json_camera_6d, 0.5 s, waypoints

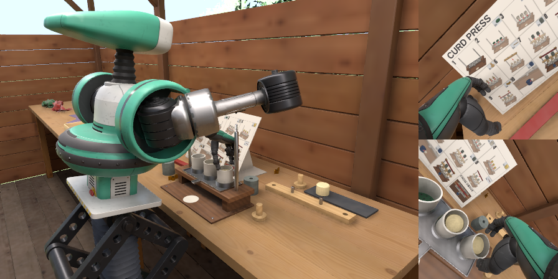R 59 87 1107, 15 98 13, 74 -20 64, 58, tips 15 10 125, 24 83 126, 6 83 125, -10 41 66, -22 39 59. L -128 -42 1563, 3 96 29, -88 16 -44, 69, tips 15 -5 125, 23 -89 125, 6 -89 126, -10 -40 66, -22 -39 59. Base. Camera 553, -3 -96 -28
{"right": {"position": [0.059, 0.087, 1.107], "rotation": [-0.653, 0.000, 0.757, 0.742, -0.200, 0.640], "gripper": 0.058, "thumb": [0.015, 0.010, 0.125], "index": [0.024, 0.083, 0.126], "middle": [0.006, 0.083, 0.125], "ring": [-0.010, 0.041, 0.066], "little": [-0.022, 0.039, 0.059]}, "left": {"position": [-0.128, -0.042, 1.563], "rotation": [0.468, 0.241, -0.850, -0.883, 0.160, -0.441], "gripper": 0.069, "thumb": [0.015, -0.005, 0.125], "index": [0.023, -0.089, 0.125], "middle": [0.006, -0.089, 0.126], "ring": [-0.010, -0.040, 0.066], "little": [-0.022, -0.039, 0.059]}, "base": [0.000, 0.000, 0.000]}

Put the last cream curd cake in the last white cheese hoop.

{"right": {"position": [0.095, 0.060, 1.121], "rotation": [-0.653, 0.001, 0.757, 0.742, -0.200, 0.640], "gripper": 0.059, "thumb": [0.015, 0.010, 0.125], "index": [0.024, 0.083, 0.126], "middle": [0.006, 0.083, 0.125], "ring": [-0.010, 0.041, 0.066], "little": [-0.022, 0.039, 0.059]}, "left": {"position": [-0.128, -0.042, 1.563], "rotation": [0.468, 0.241, -0.850, -0.883, 0.160, -0.441], "gripper": 0.069, "thumb": [0.015, -0.005, 0.125], "index": [0.023, -0.089, 0.125], "middle": [0.006, -0.089, 0.126], "ring": [-0.010, -0.040, 0.065], "little": [-0.021, -0.039, 0.059]}, "base": [0.000, 0.000, 0.000]}
